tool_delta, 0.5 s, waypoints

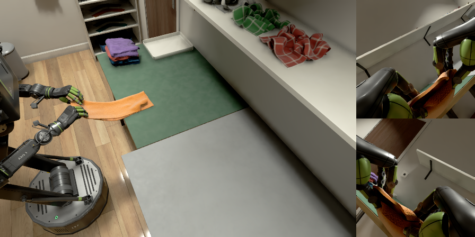R -478 886 799, 43 64 64, 37 -77 52, 1, tips 19 31 124, 22 47 125, 5 46 125, -12 46 120, -27 49 109. L -513 888 872, 76 64 -8, -64 76 5, 3, tips 19 -31 125, 22 -49 125, 4 -48 126, -12 -50 120, -28 -49 110. Base. Camera 1803, 0 76 65, 100 0 0

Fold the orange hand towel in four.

R495518493503499501499t499525490i497487494m500494497r499500500l499501500 L496484494498499501497t500473489i497516493m501508495r500501499l500498500 B500500500
